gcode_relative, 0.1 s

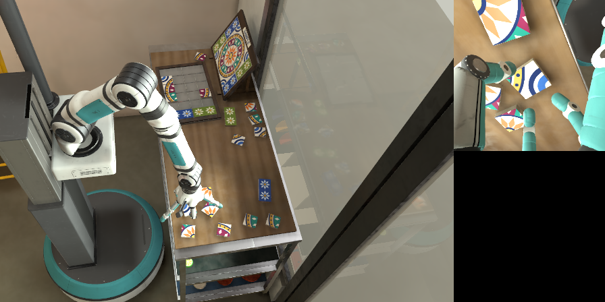R 415 -180 52, 1 0 -100, -10 99 0, 64, tips 0 -40 147, 113 -37 129, 24 32 147, -24 32 147, -112 -36 130. Base. Camera 300 -886 1539, 17 52 -83, 98 -18 9

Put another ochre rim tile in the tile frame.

G91 G1 X0.0 Y0.3 Z-4.8 A0.0 B0.0 C0.0 S64.2
